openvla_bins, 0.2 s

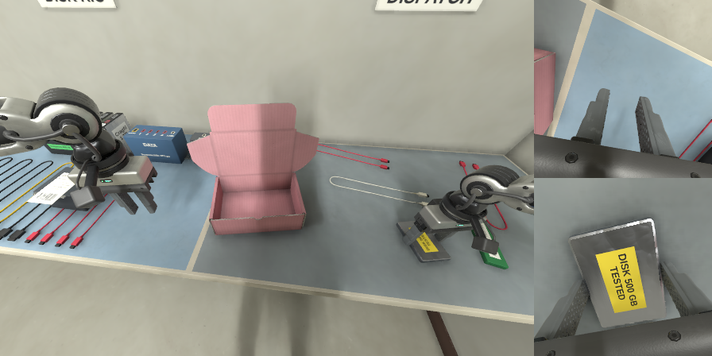R 414 160 501, 0 71 71, -100 6 -6, 79. L -268 63 408, 0 70 71, -100 6 -6, 30. Base. Head 0 45. Camera 483, 0 -71 -71

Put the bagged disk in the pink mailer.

128 128 127 128 128 128 168 128 128 128 128 128 128 69 128 128 128 128 128
